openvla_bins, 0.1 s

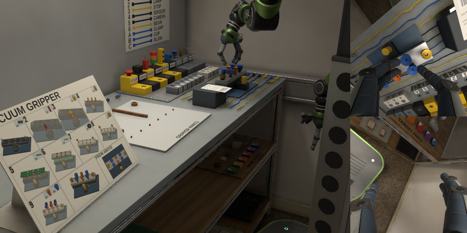R 606 78 1852, -15 64 75, -3 -76 65, 126, tips 0 -75 146, 12 74 147, -12 74 147. L 254 -258 1905, 4 92 39, -91 19 -36, 35, tips 0 27 146, 12 -25 146, -12 -26 147. Base. Camera 1440, 1 -94 -35

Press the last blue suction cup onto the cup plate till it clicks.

128 128 128 128 128 128 255 128 128 128 128 128 128 128 128 128 113 122 121 126 127 130 155 128 131 128 128 125 129 128 126 129 128 128 128
